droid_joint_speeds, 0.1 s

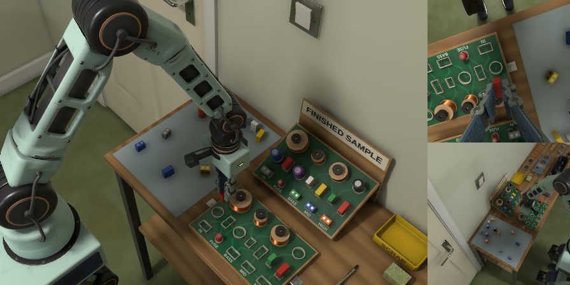R joints 14 32 -2 121 3 26 -15, 428 -105 94, 1 1 -100, 6 100 1, 13. Torso joints 391. Base. Camera -57 -614 1131, 42 48 -77, 74 -67 -1

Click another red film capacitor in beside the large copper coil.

[0.37, 0.18, 0.07, 0.10, -0.05, -0.28, -0.41, 1.00, 0.000, 0.000, 0.000, 0.00]
